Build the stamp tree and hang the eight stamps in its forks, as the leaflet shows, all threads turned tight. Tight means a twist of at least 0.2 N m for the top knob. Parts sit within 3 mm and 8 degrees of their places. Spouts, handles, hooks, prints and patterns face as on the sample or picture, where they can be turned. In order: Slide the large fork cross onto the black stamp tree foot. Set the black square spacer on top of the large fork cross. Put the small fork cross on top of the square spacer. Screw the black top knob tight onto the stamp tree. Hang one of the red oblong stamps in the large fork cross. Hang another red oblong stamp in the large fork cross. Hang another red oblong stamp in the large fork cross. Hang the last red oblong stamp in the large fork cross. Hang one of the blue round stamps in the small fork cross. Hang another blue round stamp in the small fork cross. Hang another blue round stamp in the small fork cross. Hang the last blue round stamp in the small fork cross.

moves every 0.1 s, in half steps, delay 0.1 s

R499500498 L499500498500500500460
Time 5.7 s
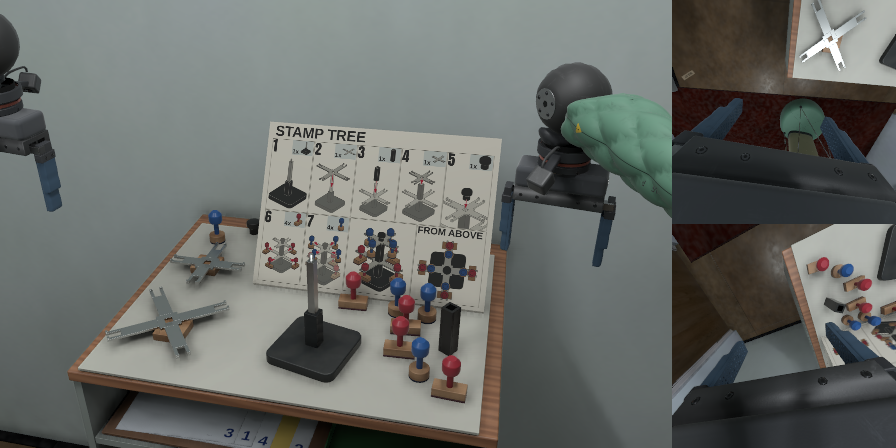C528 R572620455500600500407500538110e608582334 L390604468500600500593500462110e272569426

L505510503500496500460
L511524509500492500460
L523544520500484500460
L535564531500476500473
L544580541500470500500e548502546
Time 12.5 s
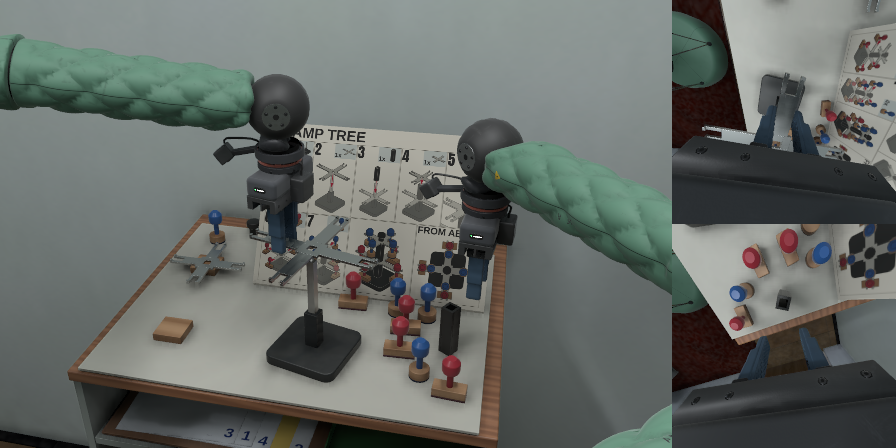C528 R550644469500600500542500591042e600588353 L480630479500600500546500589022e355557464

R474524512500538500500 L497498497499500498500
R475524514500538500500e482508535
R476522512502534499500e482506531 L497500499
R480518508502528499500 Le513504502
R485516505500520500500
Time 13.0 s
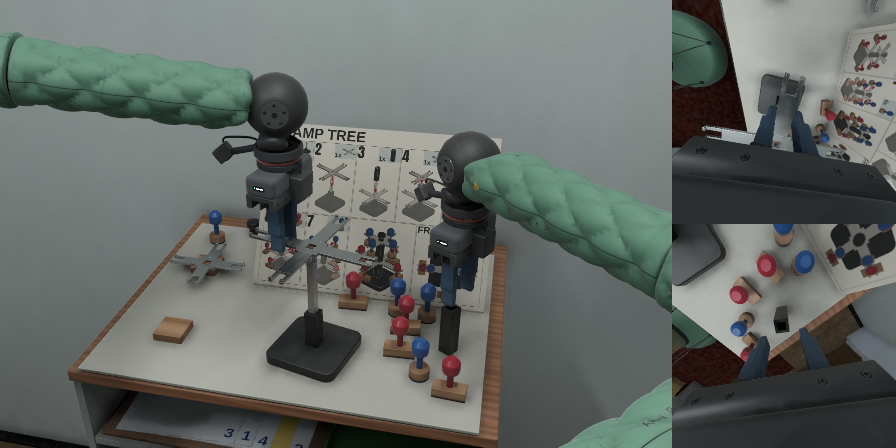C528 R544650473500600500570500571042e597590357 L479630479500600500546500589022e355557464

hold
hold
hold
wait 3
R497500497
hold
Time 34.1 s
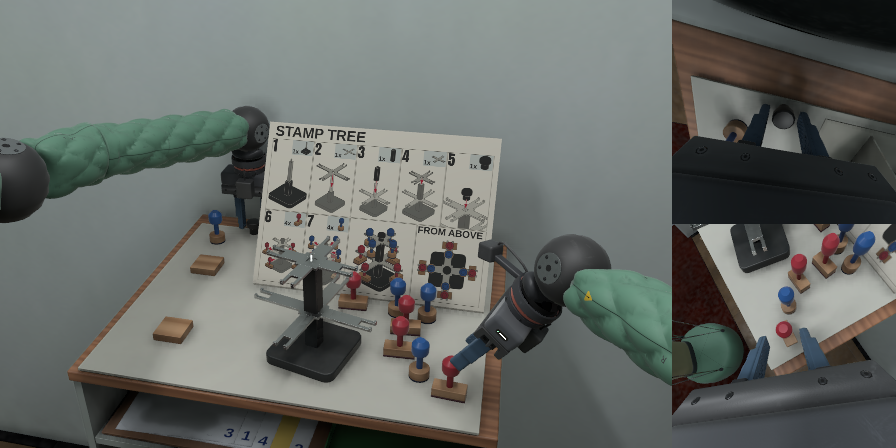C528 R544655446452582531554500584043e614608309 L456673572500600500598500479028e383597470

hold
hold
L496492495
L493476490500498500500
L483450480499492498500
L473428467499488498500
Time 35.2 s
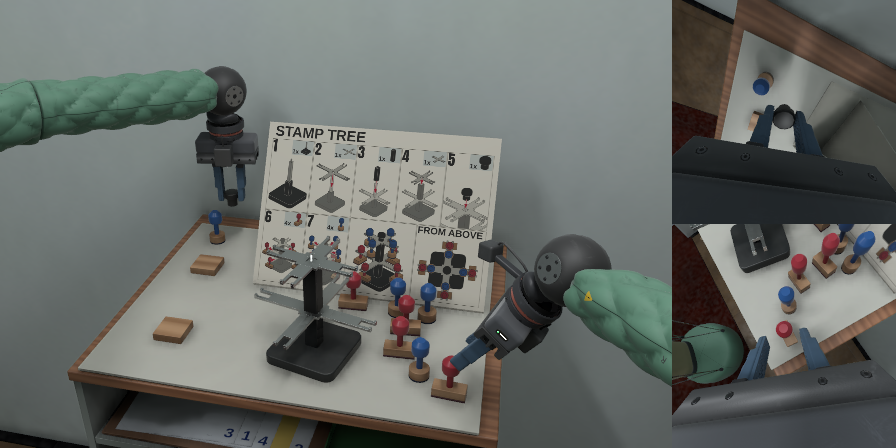C528 R544655446452582531554500584043e614608309 L447645556500600501600500497028e354577468

L511436409497480499500e467462489
L524442402498482501500
L534452401498484501500
L544458400500484500500
L549464401500484500500e516474497
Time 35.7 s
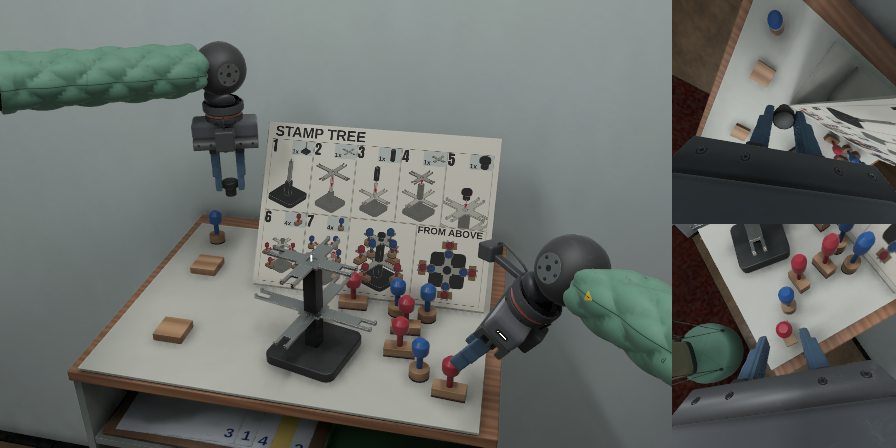C528 R544655446452582531554500584043e614608310 L455630529500600501599500515028e345567465

L553468400497484499500e522474497
L555472401497486499500e529478499
L558476403498486501500e536484501
L558476404500486500500e542480502
L556478405500486500500e542480500
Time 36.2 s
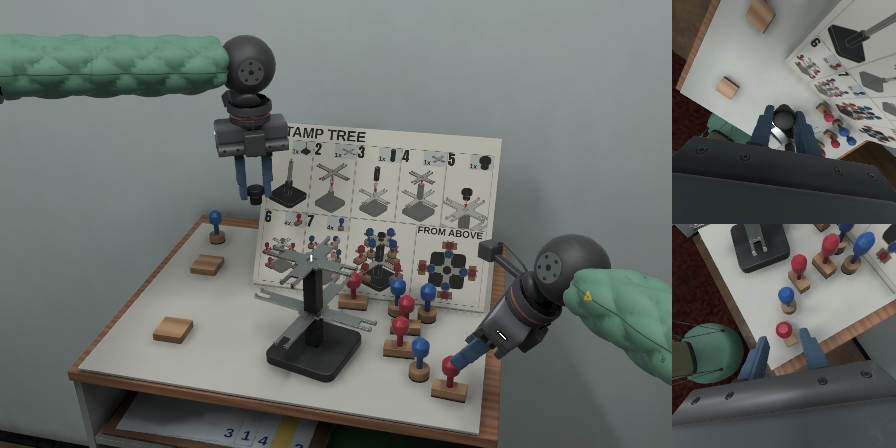C528 R544655446452582531554500584043e614608310 L469623506500600500596500527028e349559464

L556478405499486498500e544478499
L558480403499486498500
L558482403498484501500
L556494409498478501500
L548512424500472500500e552492500
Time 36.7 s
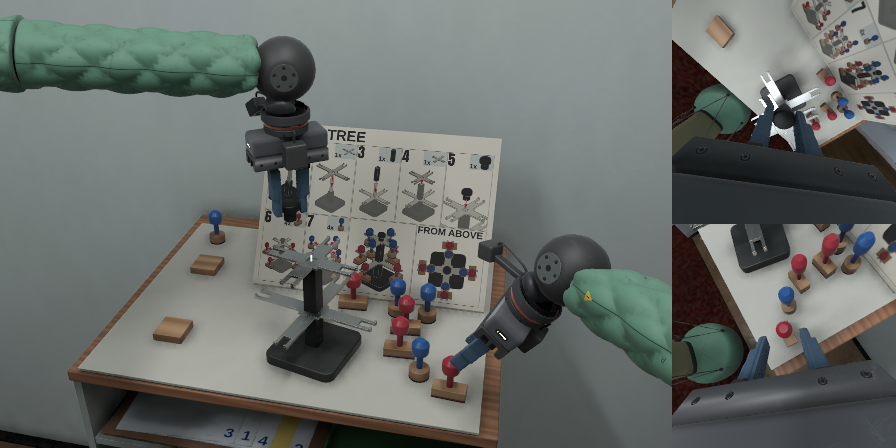C528 R544655446452582531554500584043e614608310 L485618481499600500591500541028e360553463

L533528444499474498500e542500502
L516536470499482498500e528510504
L505532488499490498500
hold
L497504499500500500500
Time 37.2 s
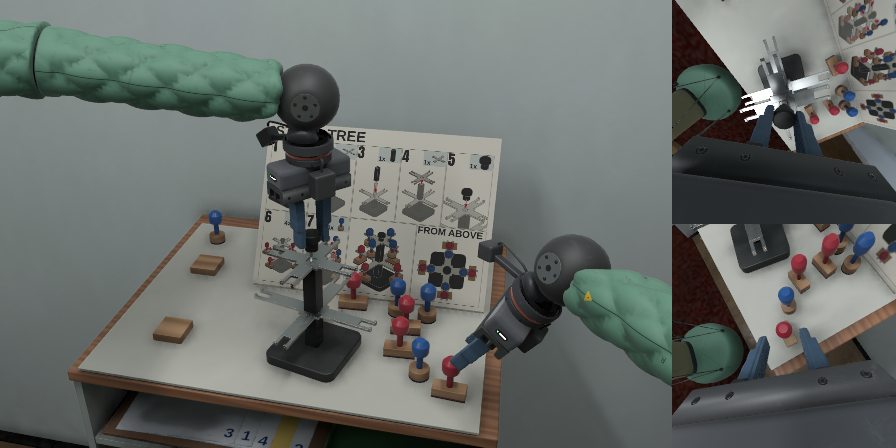C528 R543655446452582531554500584043e614608310 L490625474500600500584500554028e365553463

hold
hold
hold
L496504499
L496510499
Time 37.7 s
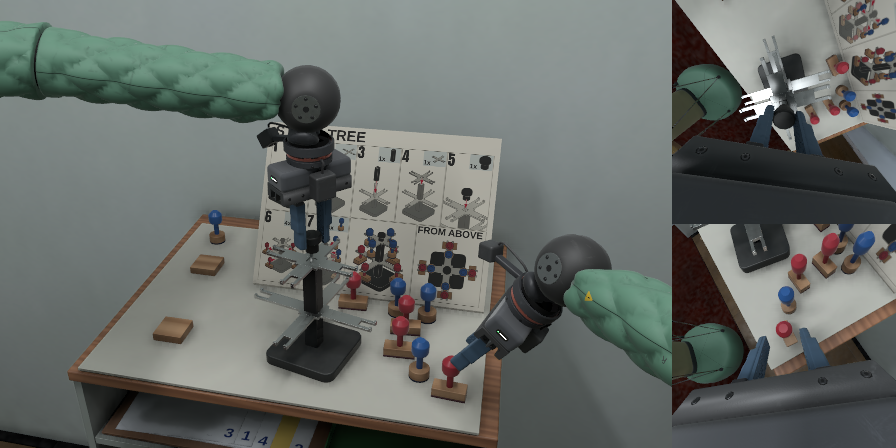C528 R544655446452582531554500584043e614608310 L490626473500600500584500554028e365553463

L496512499
L497512499
L497512499
L497512497
L497508497
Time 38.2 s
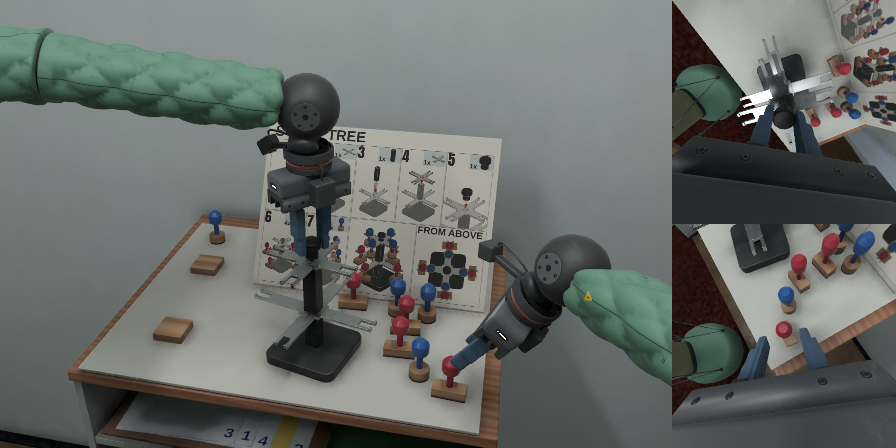C528 R544655446452582531554500584043e614608310 L490629473500600500584500554028e365555464

L497504499
hold
hold
L497504499500542500500
L497504499500586500500e507528508
L497504499499604498500
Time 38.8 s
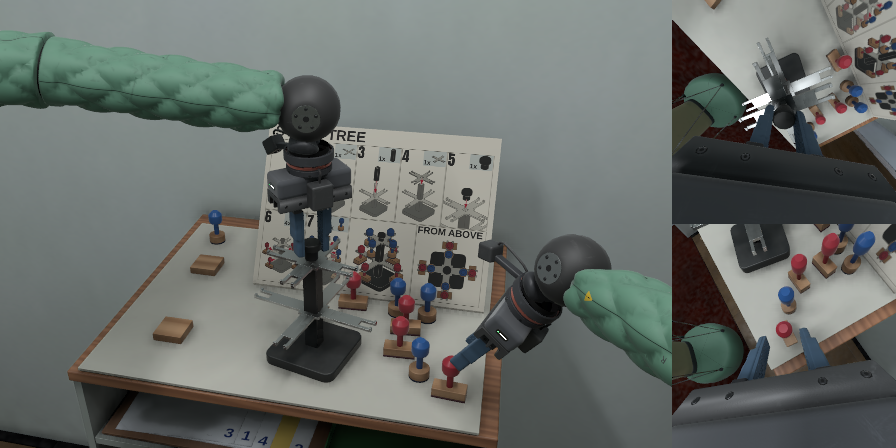C528 R544655446452582531554500584043e614608310 L490629473500600500596501528028e365557465

L497504499499608498500e505530509
L497504499499608498500
L497504499499606498500e507530508
L499504498499610498500
L499504498499610498500e509530508
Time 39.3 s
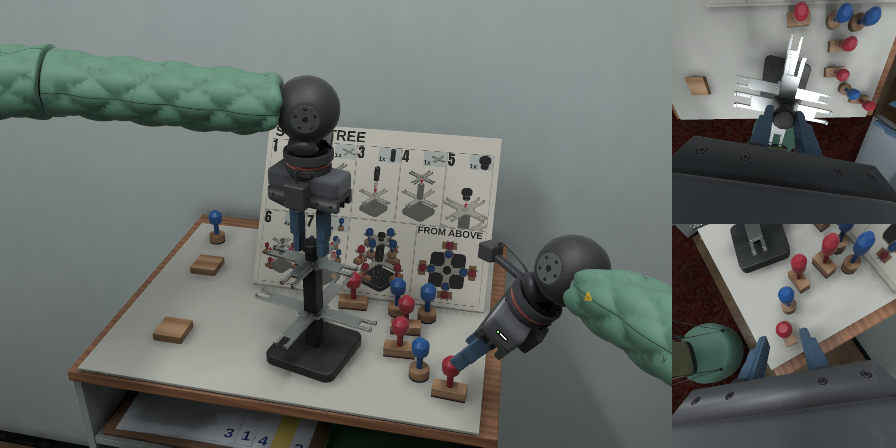C528 R544655446452582531554500584043e614608310 L490629473500600500578500437028e364563466

L499504498499610498500
L499504498499606498500e506528506
L499504498499608498500
L499504496499608498500e508526506
L499504496500610500500
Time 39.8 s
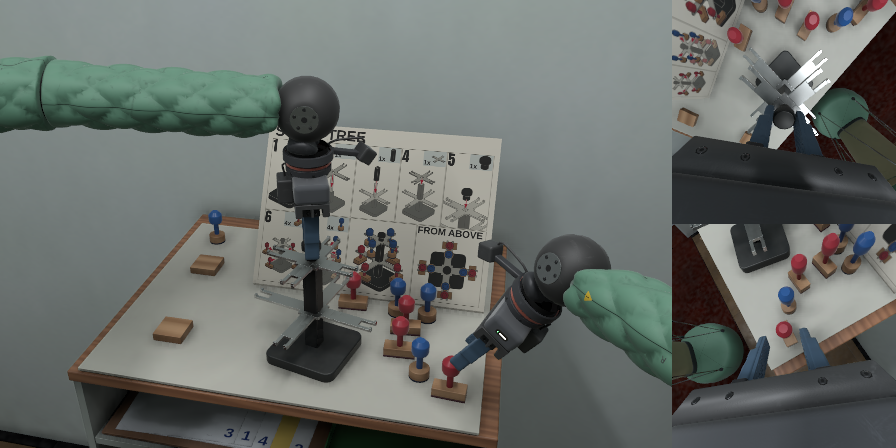C528 R544655446452582531554500584043e614608310 L490629474500600501482501402028e363568468

L499504496498608501500
L499504496498608501500e510528505
L499504496500608500500
L499504496498606501500e509520503
L497504497498608501500
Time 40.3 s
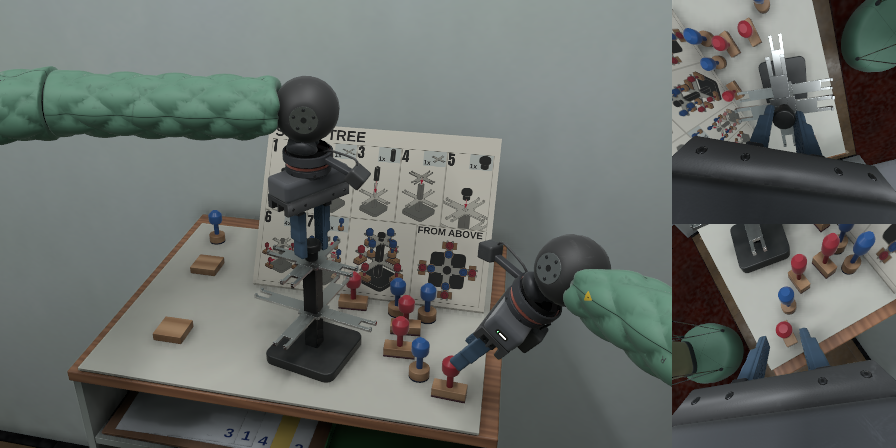C528 R544655446452582531554500584043e614608310 L490629474500600500413500451028e363573468

L497504497500606500500e509518503
L497504497500608500500
L497504497500606500500e509518503
L499504496500608500500
L499504496500608500500e511518503
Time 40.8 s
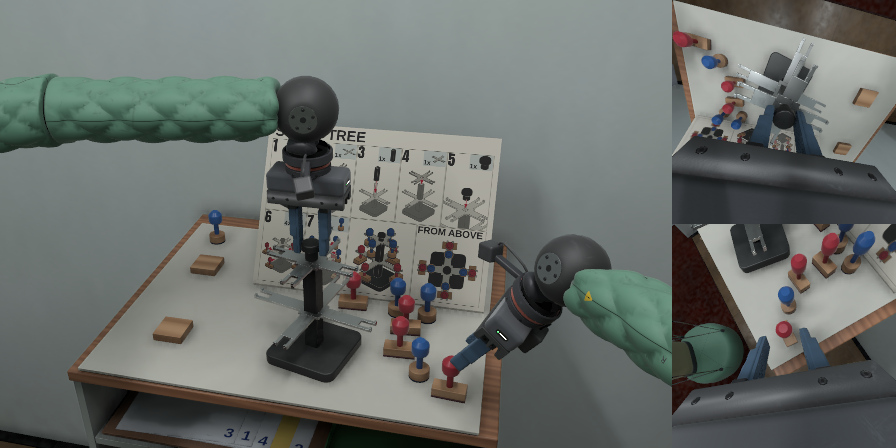C528 R544655446452582531554500584043e614608310 L490629474500600500415500552028e363577469

L497504497500608500500
L497504497500608500500e511518503
L497504497500600500500
L497504497500564500500
hold
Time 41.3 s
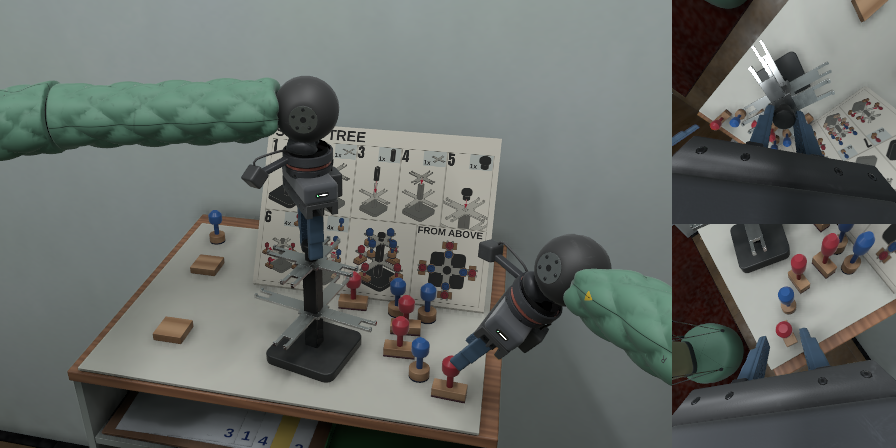C528 R544655446452582531554500584043e614608310 L490629474500600500473500596028e363580469

L497504497500506500500
hold
hold
L497500499
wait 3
L497500499500500500513
hold
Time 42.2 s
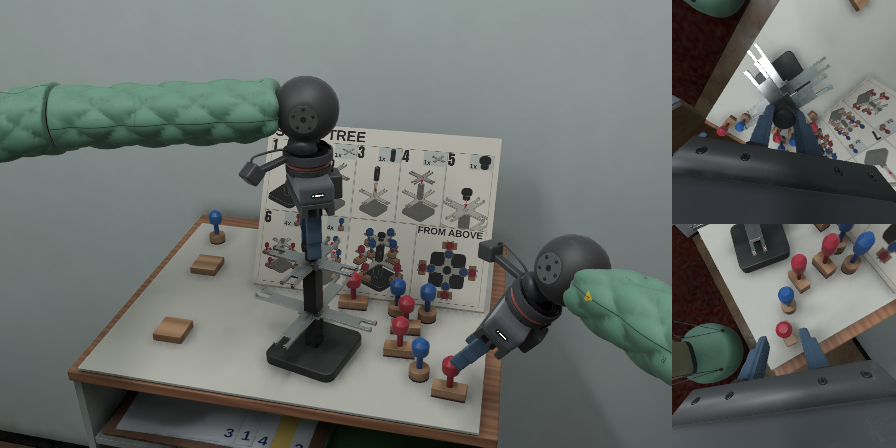C528 R544655446452582531554500584043e614608310 L490629474500600500476500597028e363580469

hold
hold
L497500499500496500500
L497502499500464500500
L497504497500424500500e508494500
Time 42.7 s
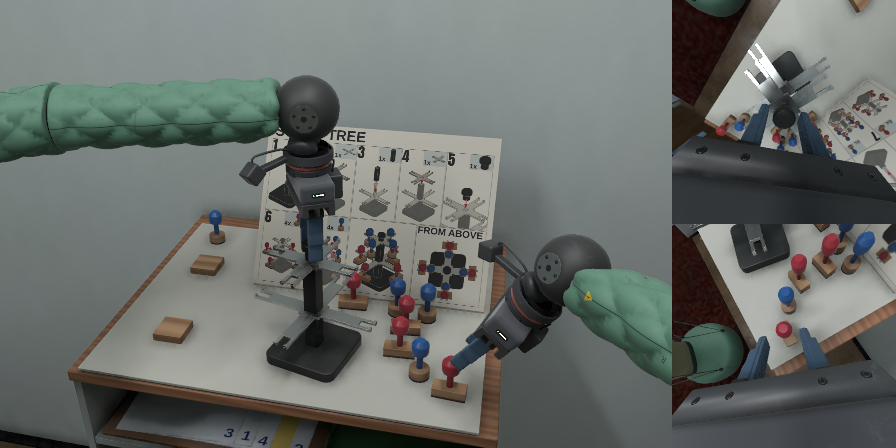C528 R544655446452582531554500584043e614608310 L490629474500600500466500594041e364580469

L497504497500398500500
L497500499500388500500
L497500499500386500500e510490499
L497500499500388500500
L497500499500388500500
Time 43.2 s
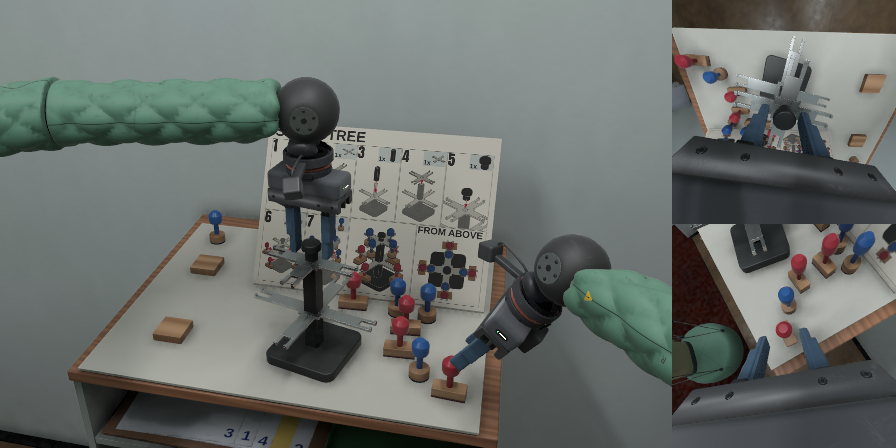C528 R544655446452582531554500584043e614608310 L490629473500600500403500524041e363577469

L497502499500388500500e510492499
L496500499500388500500
L497498499500388500500e512486498
L497500499500386500500
L497500499500388500500e512486498
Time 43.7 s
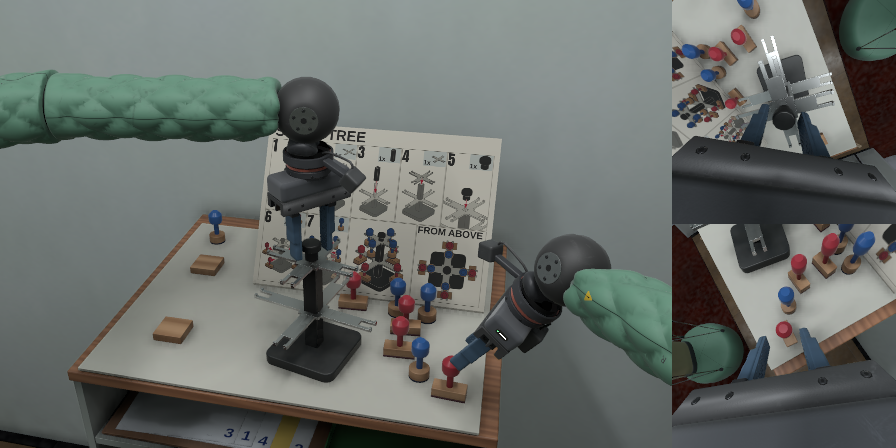C528 R544655446452582531554500584043e614608310 L490629473500600500429500429041e363573468

L497502497500388500500
L497500499500386500500e508486498
L497502499500388500500
L497498499500386500500e510484497
L497500499500388500500
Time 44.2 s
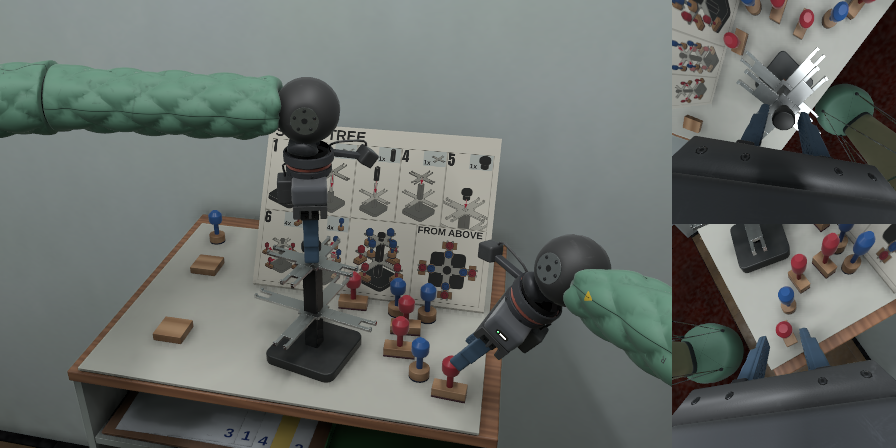C528 R544655446452582531554500584043e614608310 L490629473500600500534500406041e364568468

L497500499500386500500e510484497
L497500499499388498500
L497498499500386500500e507482496
L496502499500386500500
L497500499500388500500e513482496
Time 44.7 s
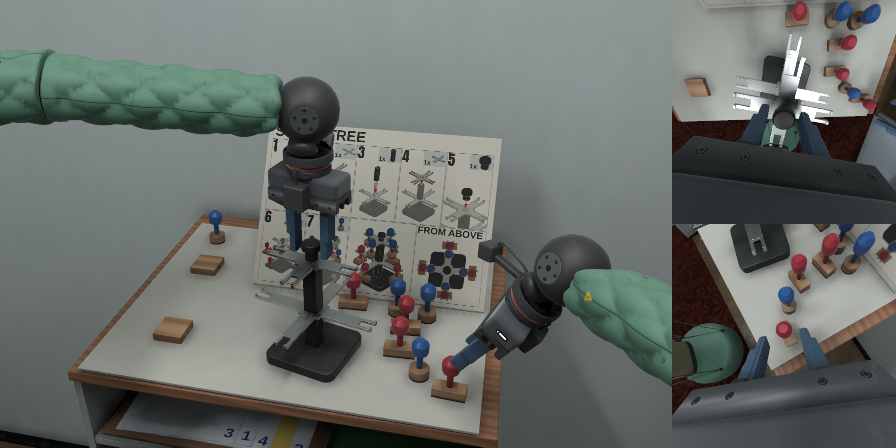C528 R544655446452582531554500584043e614608310 L490629473500600500595500470041e364563466

L497500499500386500500
L497500499500386500500e513478494
L497502499500388500500
L497498499500386500500e513476494
L497500499502388499500
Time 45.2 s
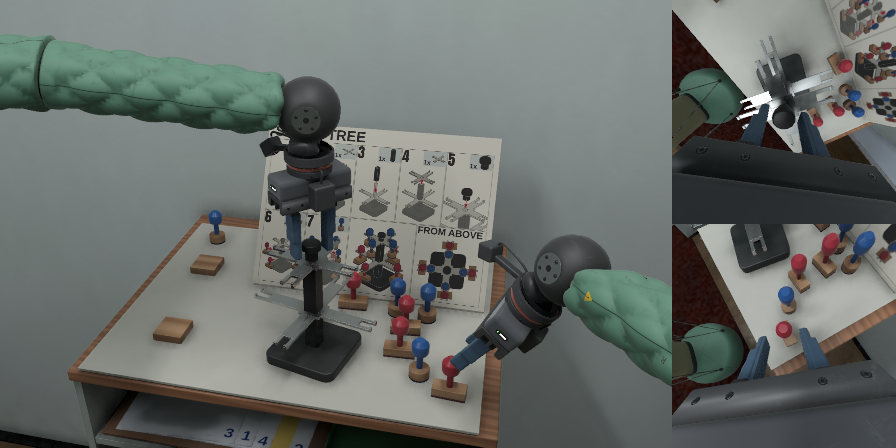C528 R544655446452582531554500584043e614608310 L490629473499600500574501567041e365556464

L497498499502390499500e512474492
L495502497500422500500
L497498499499464498500
hold
L497502499500500500500
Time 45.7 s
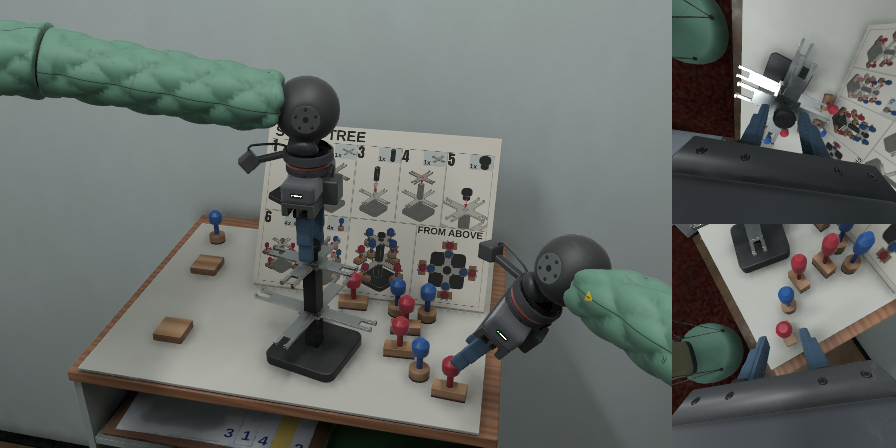C528 R544655446452582531554500584043e614608310 L490629473500600500527500596041e365552463

L497502499500500500460
hold
hold
hold
L497500499500502500500
L497500499500534500500
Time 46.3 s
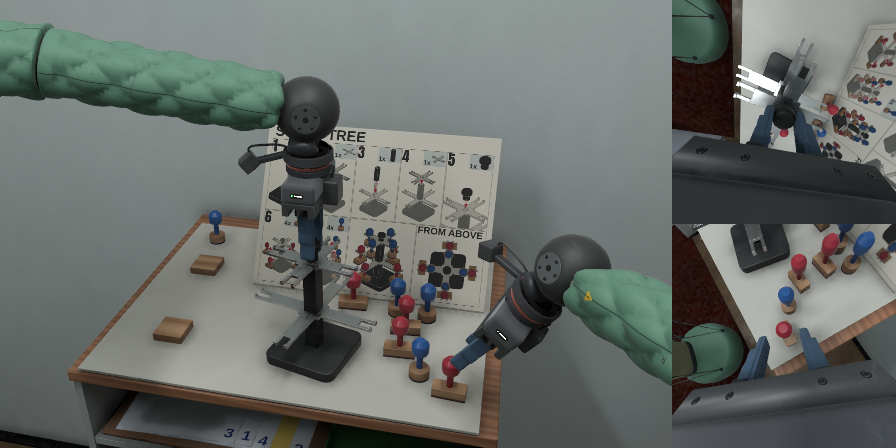C528 R544655446452582531554500584043e614608310 L490629473500600500527500596028e365552463

L497500499500576500500e507526508
L497500499500604500500
L497500499500610500500e507532510
L497500499500612500500
L497500499500614500500e505532509
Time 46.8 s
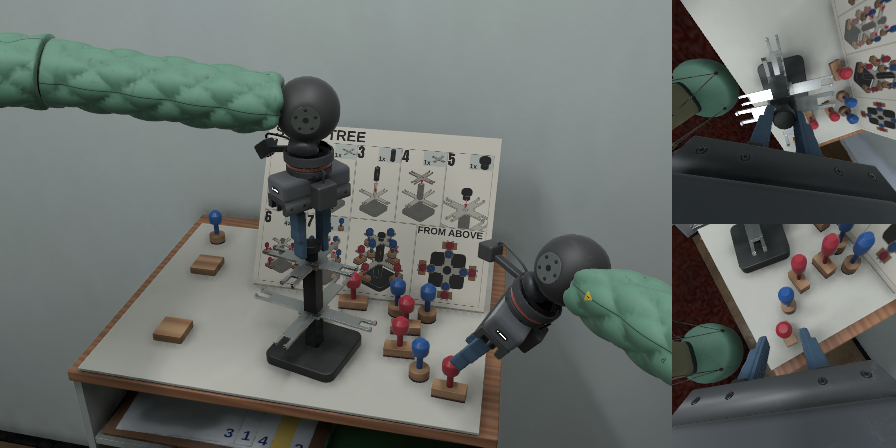C528 R544655446452582531554500584043e614608310 L490629473500600500591500541028e365558465

L497500499500614500500
L497500499500614500500e507530508
L497500499500612500500
L497500499500614500500e506526506
L497500499500614500500
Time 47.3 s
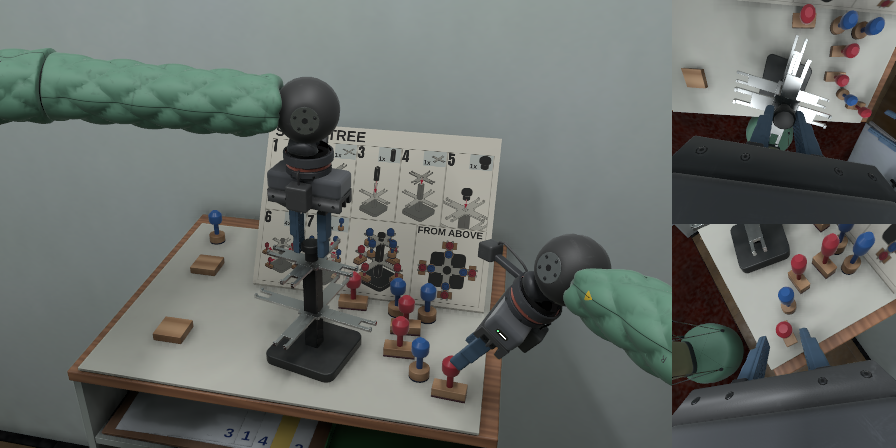C528 R544655446452582531554500584043e614608310 L490629473500600500582500442028e364565467

L499500498500612500500e508524506
L499500498500614500500
L499500498500612500500e510524505
L499500498500610500500
L499500498500612500500e508520504
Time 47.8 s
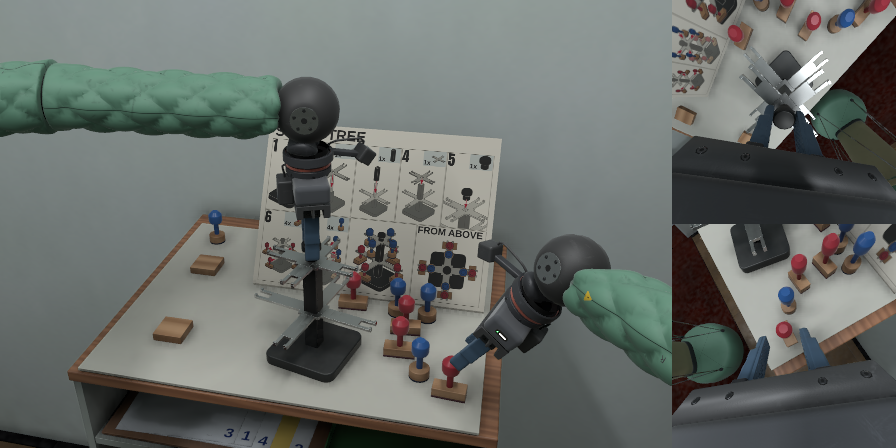C528 R544655446452582531554500584043e614608310 L490629474500600500493500400028e363570468

L499500498500612500500
L499500498500612500500e508520504
L499500496500614500500
L499500496500614500500e508522504
L499500496498612501500
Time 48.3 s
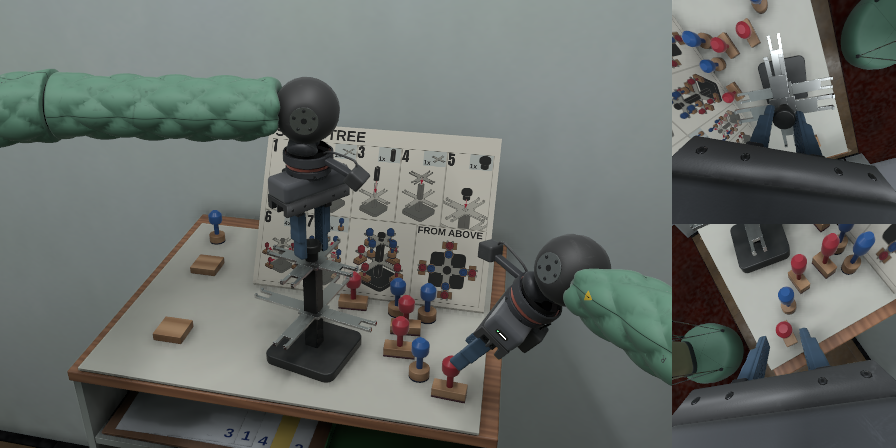C528 R544655446452582531554500584043e614608310 L490629474500600501411500454028e363574469

L499500496498612501500e511518503
L497500497500614500500
L497500497500614500500e511518503
L497500497498614501500
L497500497500614500500e513512502
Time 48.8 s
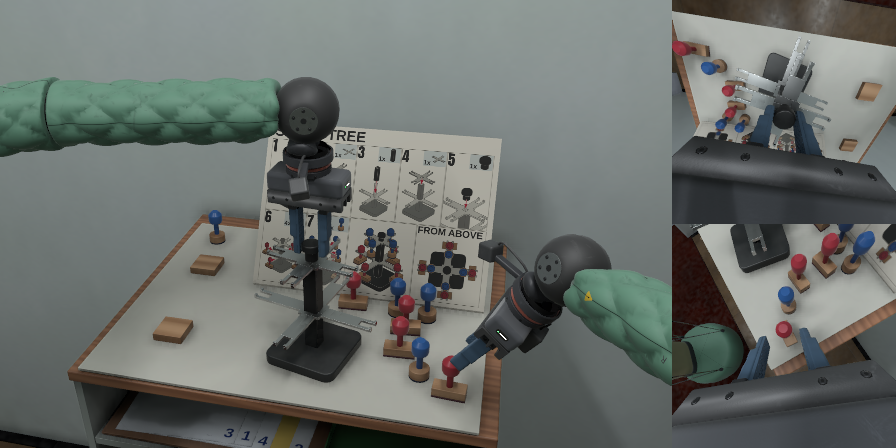C528 R544655446452582531554500584043e614608310 L490629474500600500415500552028e363579469

L497500497500614500500
L497500497500612500500
L497500497500582500500e509512501
L497500497500538500500
hold
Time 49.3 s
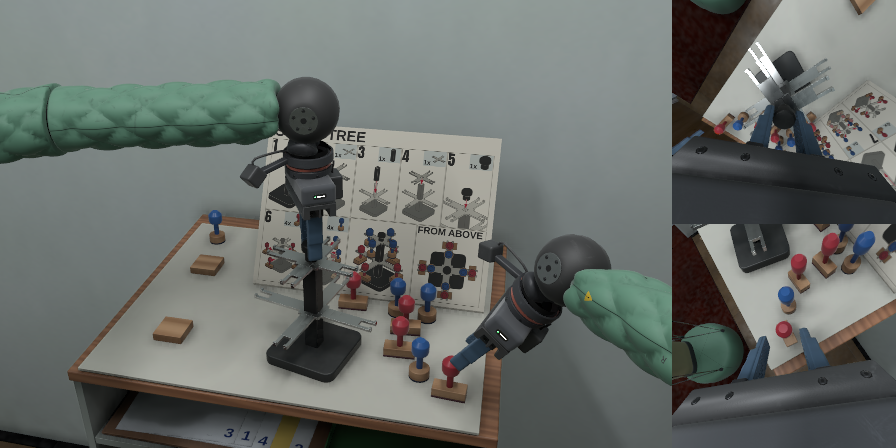C528 R544655446452582531554500584043e614608310 L490629474500600500476500597028e363580469

hold
L497500497500500500513
hold
hold
hold
L497502499500484500500
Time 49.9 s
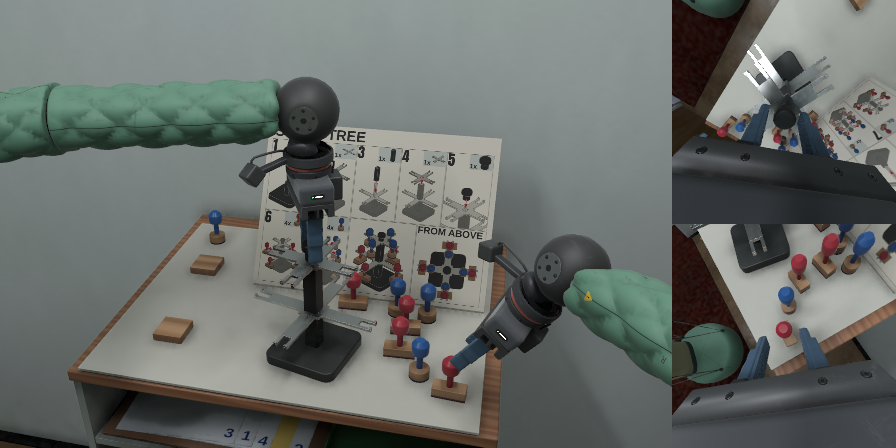C528 R544655446452582531554500584043e614608310 L490629473500600500476500597041e363580469

L498502501500444500500
L496502501500408500500e506498500
L496500499500390500500
L497500497500386500500e510488499
L497502497500388500500
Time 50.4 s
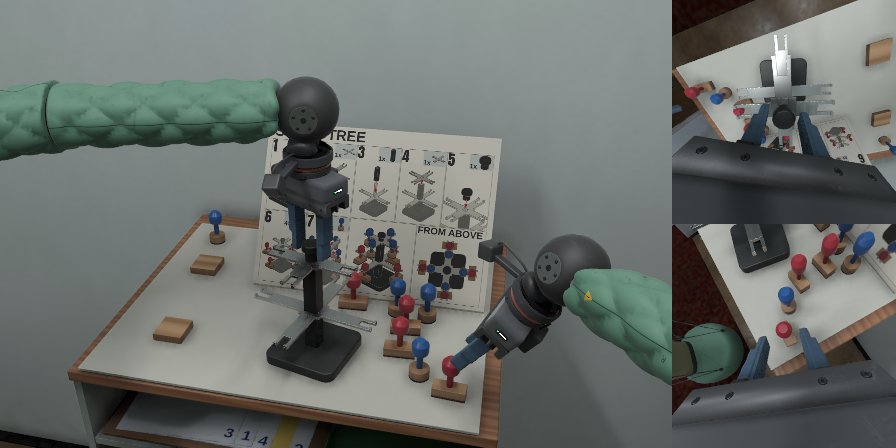C528 R544655446452582531554500584043e614608310 L490629473500600500415500553041e363578469

L497500499500388500500e510490499
L497500499500386500500
L497500499500388500500e510490499
L497502499500386500500
L497500499500388500500e512488498
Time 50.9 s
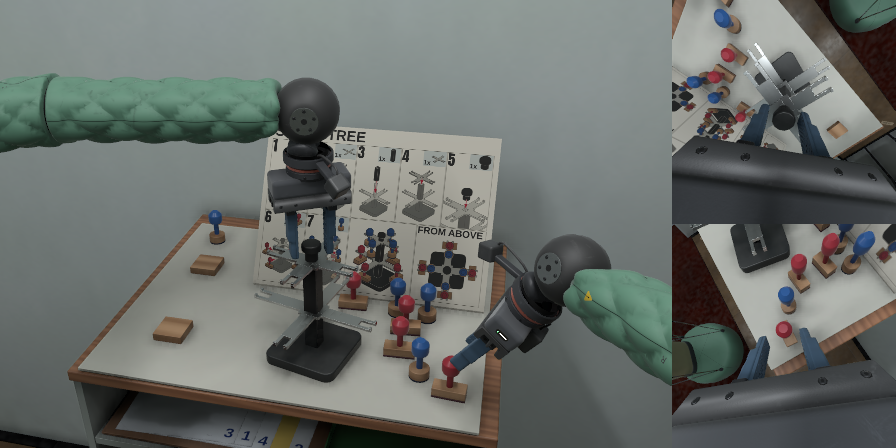C528 R544655446452582531554500584043e614608310 L490629473500600500411500455041e363575469

L497500499500386500500
L497498499500388500500e508484498
L497500499500388500500
L497500499500386500500e510484497
L497502499500388500500
